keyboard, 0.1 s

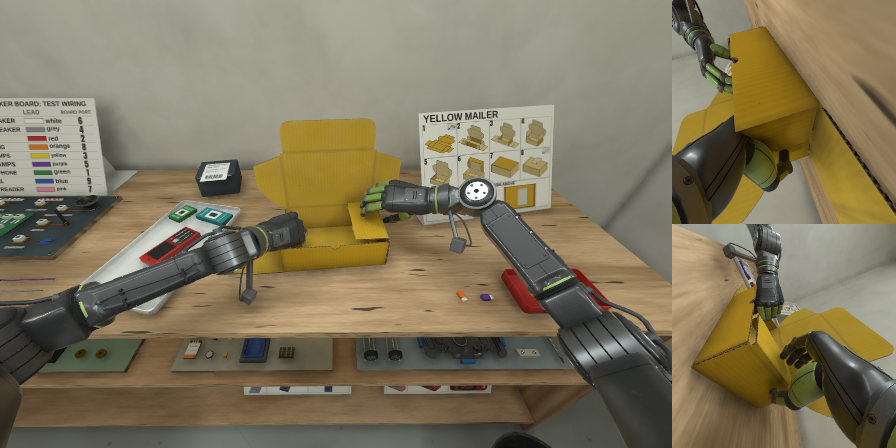R 100 389 514, -42 75 51, -89 -46 -6, 48, tips 15 16 125, 21 80 126, 4 78 125, -13 79 122, -28 80 110. L -119 429 509, -16 45 88, -98 0 -18, 0, tips 16 -37 106, 19 -50 108, 7 -45 63, -10 -43 56, -22 -42 51. Base. Head 0 39. Camera 472, 0 63 78, 100 0 0

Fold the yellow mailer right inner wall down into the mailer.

R> a1 f4 w1 i2 e1 l4 x1 index -1 -1 0
